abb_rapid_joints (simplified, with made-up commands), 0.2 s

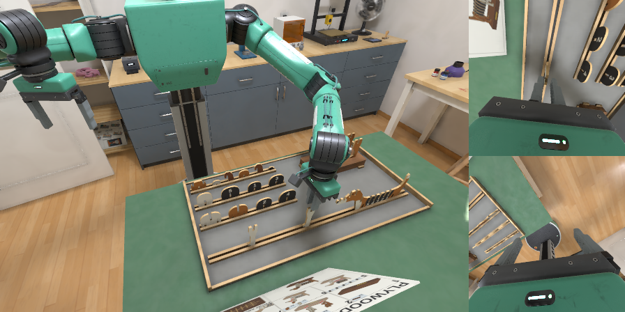R joints 99 74 -82 127 -78 102 -103, 427 -349 390, -1 0 -100, -39 -92 0, 110. L joints 59 31 -61 74 61 -94 -54, 694 235 135, 0 0 -100, -100 -1 0, 16. Torso joints 761. Base. Camera 1040 -106 687, -74 23 -64, 32 95 -3
T_ROB_R: MoveAbsJ [99.1,74.4,-82.5,127.1,-77.9,101.5,-103.0], v10, fine, tool0;
T_ROB_R: g_MoveTo 110.0;
T_ROB_L: MoveAbsJ [59.4,30.5,-60.5,74.3,61.3,-93.9,-53.8], v10, fine, tool0;
T_ROB_L: g_MoveTo 15.8;
Set_torso [760.5];
Set_base [0.0,0.0,0.0];

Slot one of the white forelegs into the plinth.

T_ROB_L: MoveAbsJ [59.2,30.5,-60.5,74.2,61.2,-93.7,-53.9], v10, fine, tool0;
